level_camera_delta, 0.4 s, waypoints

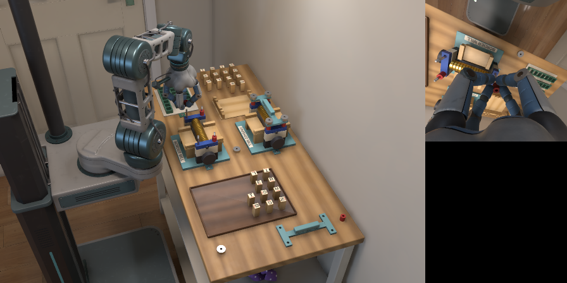R -103 970 1251, 1 100 9, 7 -9 99, 18, tips 0 -16 154, 12 0 153, 0 21 157, -20 0 156. Base. Camera 1141, 0 68 74, 100 0 0

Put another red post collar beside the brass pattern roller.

R500518503500500500486t500500500i500500500m500490495r508500496 B500500500
